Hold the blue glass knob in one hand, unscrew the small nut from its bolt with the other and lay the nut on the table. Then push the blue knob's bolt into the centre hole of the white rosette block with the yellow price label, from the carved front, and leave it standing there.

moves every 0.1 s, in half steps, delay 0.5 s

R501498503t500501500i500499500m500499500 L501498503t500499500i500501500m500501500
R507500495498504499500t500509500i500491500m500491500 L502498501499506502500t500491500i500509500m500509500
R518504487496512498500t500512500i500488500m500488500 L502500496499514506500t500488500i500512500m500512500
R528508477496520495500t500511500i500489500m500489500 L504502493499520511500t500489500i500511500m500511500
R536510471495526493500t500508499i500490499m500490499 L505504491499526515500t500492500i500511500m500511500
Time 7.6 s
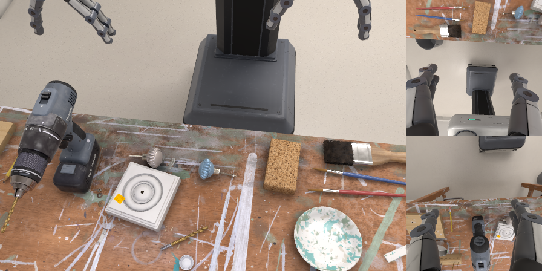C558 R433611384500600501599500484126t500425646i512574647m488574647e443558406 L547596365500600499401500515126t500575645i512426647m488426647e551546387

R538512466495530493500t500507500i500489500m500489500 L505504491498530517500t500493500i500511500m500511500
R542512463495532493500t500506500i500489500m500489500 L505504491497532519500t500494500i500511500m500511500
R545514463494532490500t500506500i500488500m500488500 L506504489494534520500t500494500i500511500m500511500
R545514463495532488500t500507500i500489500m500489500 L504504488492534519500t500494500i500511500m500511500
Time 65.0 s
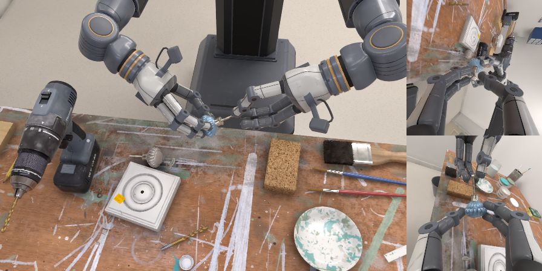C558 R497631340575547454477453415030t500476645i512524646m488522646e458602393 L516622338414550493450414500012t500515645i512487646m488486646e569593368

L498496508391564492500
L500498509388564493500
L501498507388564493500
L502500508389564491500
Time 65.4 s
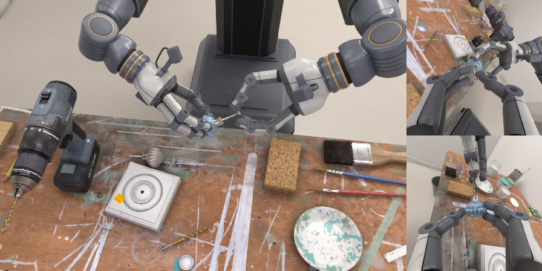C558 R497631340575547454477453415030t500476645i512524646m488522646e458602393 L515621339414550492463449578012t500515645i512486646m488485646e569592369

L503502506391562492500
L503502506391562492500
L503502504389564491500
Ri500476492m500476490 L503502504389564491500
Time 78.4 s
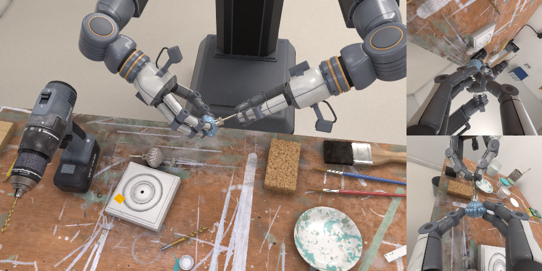C558 R497631340575547454477453415030t500476645i512524646m488522646e458602393 L516623339414550492474443422000t500509645i512498645m488492647e570594369

Lt500497499m500505499
L501496503497500501500t500501500i500501500m500501500
L502496501488506501500t500502500i500498500m500499500
L502496501471516498500t500503500i500497500m500497499
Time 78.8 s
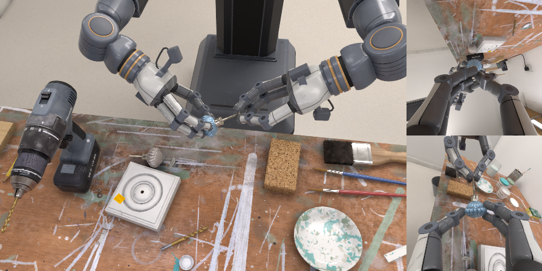C558 R497631340575547454477453415030t500476645i512524646m488522646e458602393 L516623339414550493494476403000t500509645i512498645m488492647e570595369

L501496498439534495500t500503499i500495500m500496499
L499494497411552493500t500504500i500492501m500495500
L497494496394560491500i500491501
L496492498391562492500i500493501m500498500
L497492501389564491500i500495501
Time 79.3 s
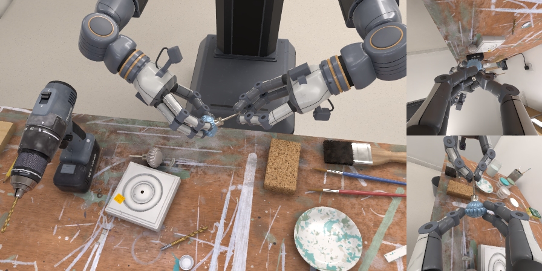C558 R497631340575547454477453415030t500476645i512524646m488522646e458602393 L517623339413550493493473404000t500511645i512498645m488491647e570595369

L497490501389564491500
L496492503388564493500
L496492503390564494500
L497492505391562492500
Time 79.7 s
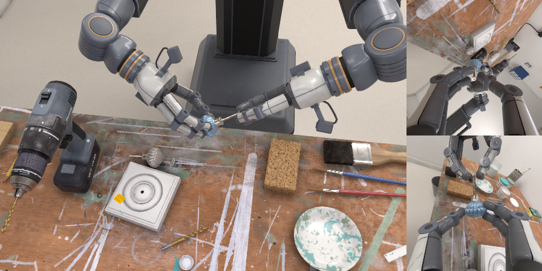C558 R497631340575547454477453415030t500476645i512524646m488522646e458602393 L516623338414550493465430438009t500514645i512491645m488486647e570594368

L499492506389562491500
L498494508388564493500
L498496508390564494500
L500498509391564492500
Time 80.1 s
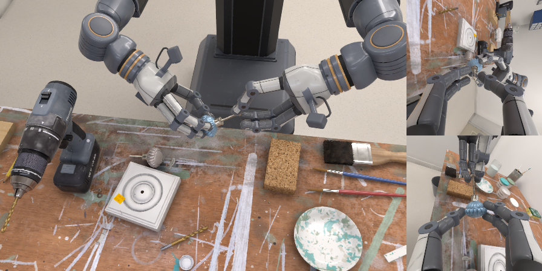C558 R497631340575547454477453415030t500476645i512524646m488522646e458602393 L516621338414550493450417523012t500515645i512486646m488486647e569593368

L500498509389562491500
L501498507389562491500
L501500507389564491500
L503500506389564491500
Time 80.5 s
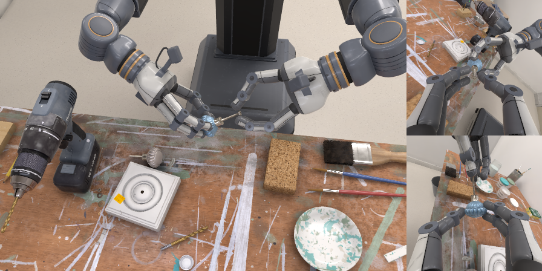C558 R497631340575547454477453415030t500476645i512524646m488522646e458602393 L515620339414550493473466590012t500515645i512486646m488486647e569592369

L503502506391564492500
L504502505390564494500
L504502502390564494500
L504502502389562491500
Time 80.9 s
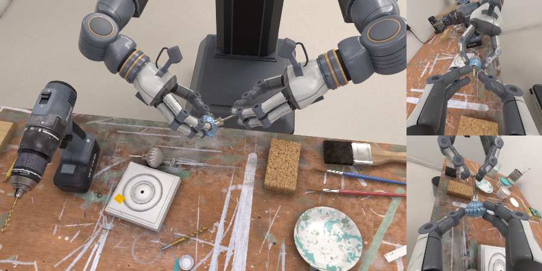C558 R497631340575547454477453415030t500476645i512524646m488522646e458602393 L515621340414550492515541590012t500515645i512486646m488486647e569593370

L504502502389562491500
L503502499389564491500
L504502497389564491500
L502500496389562491500
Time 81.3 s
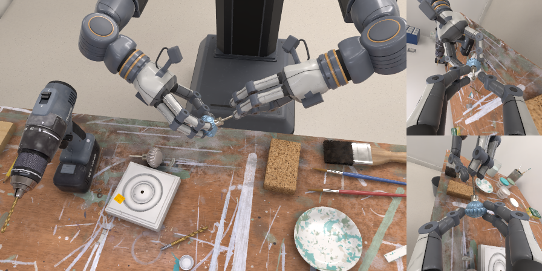C558 R497631340575547454477453415030t500476645i512524646m488522646e458602393 L516622341413550493547585523012t500515645i512486646m488486647e569593371

L502498496397558493500
L501498498432538496500
L502498501471516498500
hold
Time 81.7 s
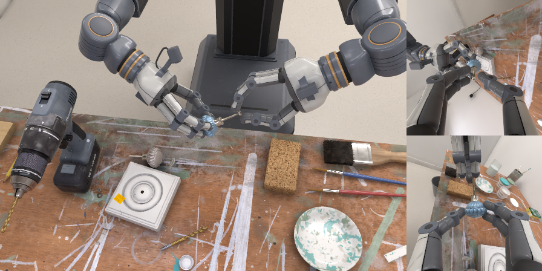C558 R497631340575547454477453415030t500476645i512524646m488522646e458602393 L516623341414550493543566439012t500515645i512486646m488486647e570594370

hold
Lt500496500i500503500m500504500
Lm500505500
L499496502t500496500i500504500
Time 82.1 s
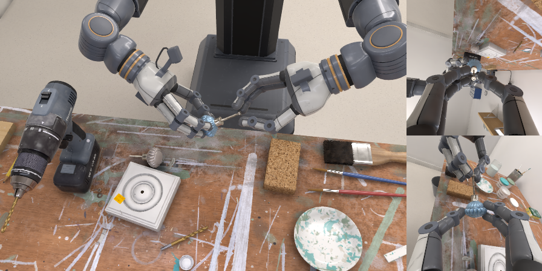C558 R497631340575547454477453415030t500476645i512524646m488522646e458602393 L517623340414550493514509401012t500515645i512486646m488486647e570595370

Lt500496500i500504500m500505500
Lt500496500i500504500m500505500
Lt500501500i500504500m500500499
Li500504501m500499500
L499498502t500499499i500501500m500502499
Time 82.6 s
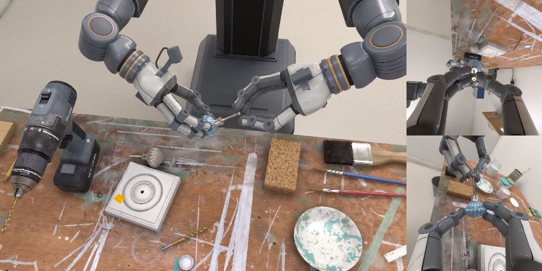C558 R497631340575547454477453415030t500476645i512524646m488522646e458602393 L517623340414550492512506401008t500512645i512488646m488488647e570595370

Lt500495498i500501499m500505499
Lt500492497i500502498m500507498
Lt500490497i500504498m500508497
Lt500492497m500508497
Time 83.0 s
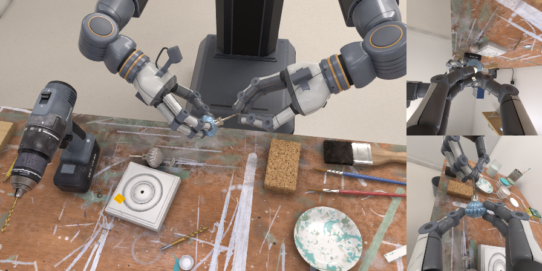C558 R497631340575547454477453415030t500476645i512524646m488522646e458602393 L517623340414550492512506401002t500510646i512492646m488491647e570595370

L501496503506496501500
L500496504541478504500m500509496
L499496506579456506500
L499496506598444507500
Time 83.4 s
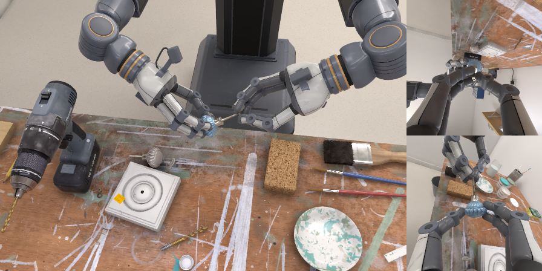C558 R497631340575547454477453415030t500476645i512524646m488522646e458602393 L516623340414550492512507401000t500509645i512494646m488491647e570595370

L499494506603440507500
L499492506604440508500
L497492505604440508500
L498492504604440508500
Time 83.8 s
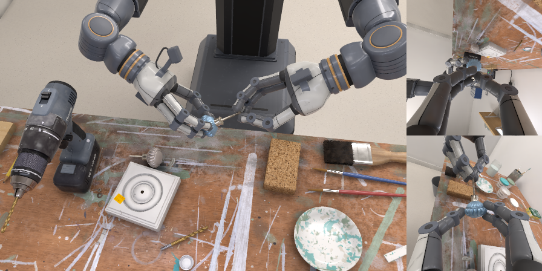C558 R497631340575547454477453415030t500476645i512524646m488522646e458602393 L516623340413549493518517403000t500508645i512497645m488491647e570595370

L497492501604440508500
L497490501604440508500
L497490501604440508500
L498492499604440508500
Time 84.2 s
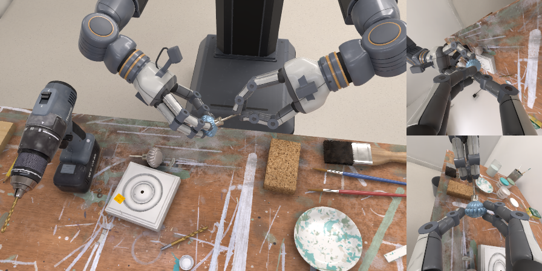C558 R497631340575547454477453415030t500476645i512524646m488522646e458602393 L516622341414550493547574451000t500508645i512497645m488491647e570594371

L499494497604440508500
L500494496604440508500
L500494496604440508500
L500496496604440508500
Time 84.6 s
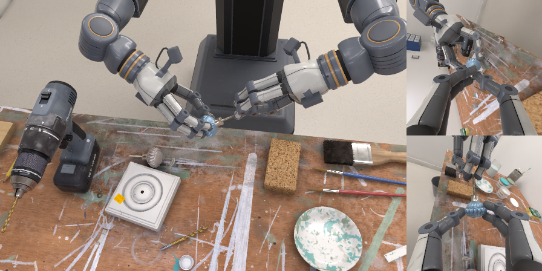C558 R497631340575547454477453415030t500476645i512524646m488522646e458602393 L515621341414550493545583533000t500508645i512497645m488491647e569593371

L502498496604440508500
L502498496604440508500
L504500497604440508500
L504500497603440507500
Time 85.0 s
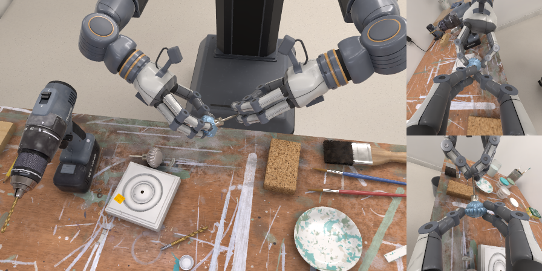C558 R497631340575547454477453415030t500476645i512524646m488522646e458602393 L515621340414550493513536592000t500508645i512497645m488491647e569592370

L504502497603440507500
L503502499604440508500
L504502500604440508500
L505502503604440508500
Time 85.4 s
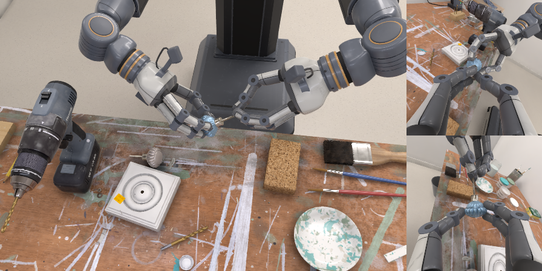C558 R497631340575547454477453415030t500476645i512524646m488522646e458602393 L515620339414550493472464589000t500508645i512497645m488491647e569592369

L504502505604440508500
L504502505604440508500
L502500505604440508500
L502500505604440508500
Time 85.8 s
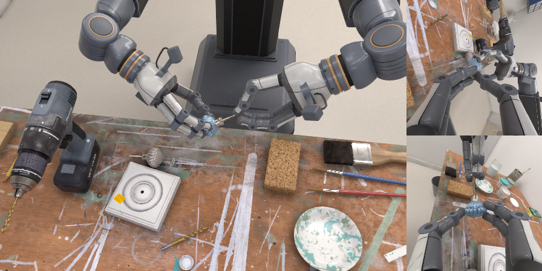C558 R497631340575547454477453415030t500476645i512524646m488522646e458602393 L516621338414550493450417526000t500508645i512497645m488491647e569593368

L501500507598444507500
L502498505563464504500
L502498505527486501500
L501496503
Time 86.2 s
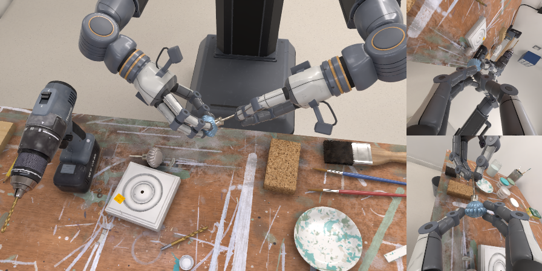C558 R497631340575547454477453415030t500476645i512524646m488522646e458602393 L517622338413549493462426445000t500508645i512497645m488491647e570594368

hold
Lt500495498m500507497
Lt500499499i500501500m500502499
L501498503496502500500t500501500i500499500m500499500
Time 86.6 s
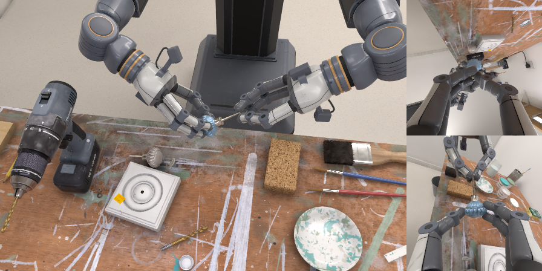C558 R497631340575547454477453415030t500476645i512524646m488522646e458602393 L517623339413549493494475403000t500508645i512497645m488491647e570595369

L502498501487506500500t500502500i500497500m500498500
L500496500471516498500t500503500i500496500m500497500
L500496500441534496500t500504500i500495501m500496500
L499494497411552493500t500505500i500493501m500496500
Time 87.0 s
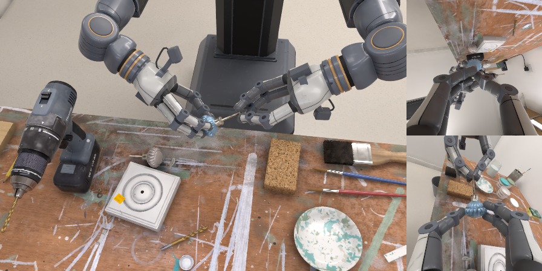C558 R497631340575547454477453415030t500476645i512524646m488522646e458602393 L517623339414550493495477403000t500508645i512497645m488491647e570594369

L499494497393560493500i500493501
L496492498389562491500i500494501m500499500
L496492500389562491500
L497490501389564491500
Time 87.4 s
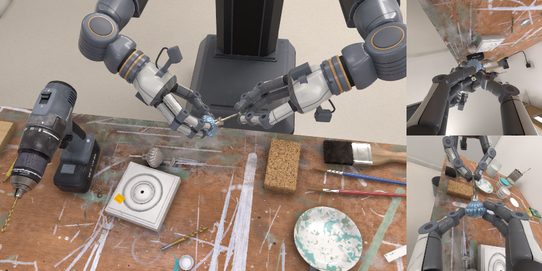C558 R497631340575547454477453415030t500476645i512524646m488522646e458602393 L517623339413550493490468406002t500511645i512495645m488489647e570595369

L499490502388564493500
L498492504390564494500
L497492505391564492500
L497494505389562491500
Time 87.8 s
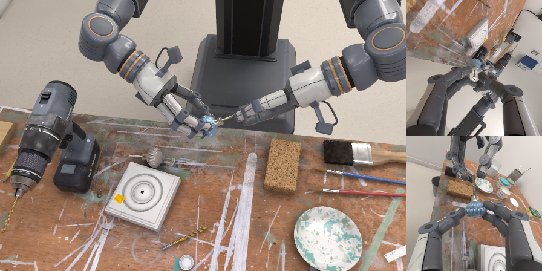C558 R497631340575547454477453415030t500476645i512524646m488522646e458602393 L516622338414550493458420457012t500515645i512488646m488485647e570594368

L498494508388562493500
L498496508388564493500
L500496509389564491500
L500498509389564491500
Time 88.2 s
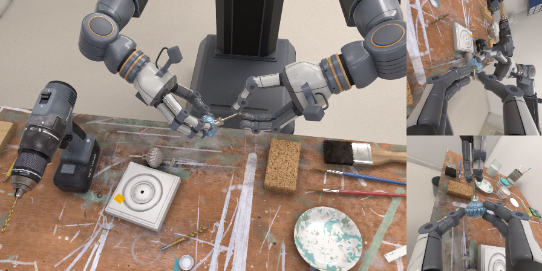C558 R497631340575547454477453415030t500476645i512524646m488522646e458602393 L516621338413550493453423543013t500516645i512486646m488485647e570593368

L501498507391564492500
L501500507391564492500
L503502506391562492500
L503502506388562493500
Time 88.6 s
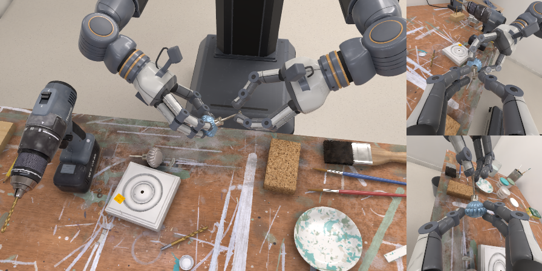C558 R497631340575547454477453415030t500476645i512524646m488522646e458602393 L515620339413550493483484597013t500516645i512486646m488485647e569592369

L504502505388564493500
L504502502389564491500
L504502502389564491500
L502502501389562491500
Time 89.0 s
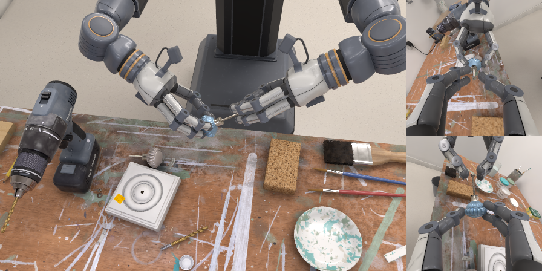C558 R497631340575547454477453415030t500476645i512524646m488522646e458602393 L515621340414550493526556578013t500516645i512486646m488485647e569592370

L503502499389562491500
L504500497389564491500
L504500497389564491500
L502498496397560493500
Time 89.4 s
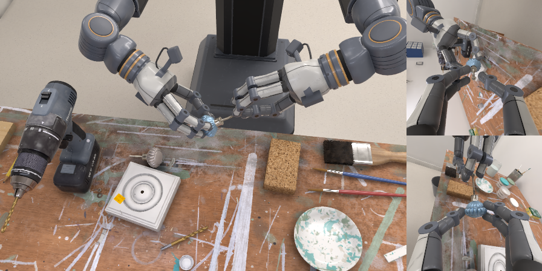C558 R497631340575547454477453415030t500476645i512524646m488522646e458602393 L516622341413550493550587501013t500516645i512486646m488485647e570594371

L501498498432538496500
L500498500471516498500
hold
hold
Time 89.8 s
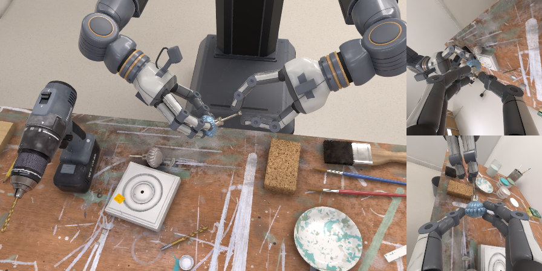C558 R497631340575547454477453415030t500476645i512524646m488522646e458602393 L517623340414550493537552423013t500516645i512486646m488485647e570594370

Lt500496500i500503500m500505499
Li500504500m500506499
Lt500496500
Lt500496500i500504500m500505500
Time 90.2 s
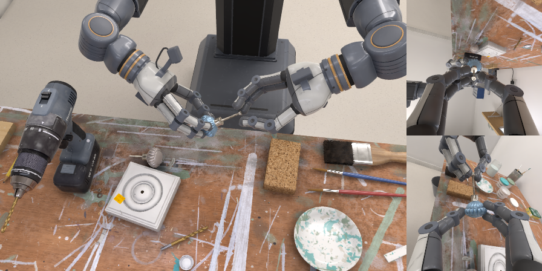C558 R497631340575547454477453415030t500476645i512524646m488522646e458602393 L517623340414550493512506401013t500516645i512486646m488485647e570595370

Lt500496500i500504500m500504500
Lt500498500i500504500m500499500
Lt500501500i500504500
Lt500498499i500500499m500503499
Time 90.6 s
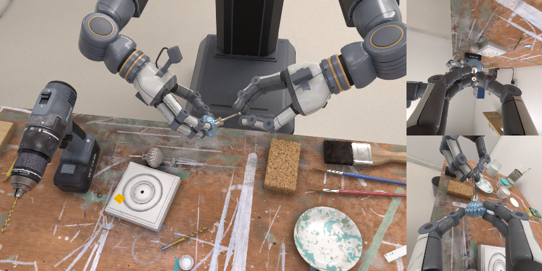C558 R497631340575547454477453415030t500476645i512524646m488522646e458602393 L517623340414550493512506401006t500512645i512489646m488489646e570595370

Lt500495498i500501499m500506498
Lt500491496i500503498m500508497
Lt500491496i500504498m500508497
hold
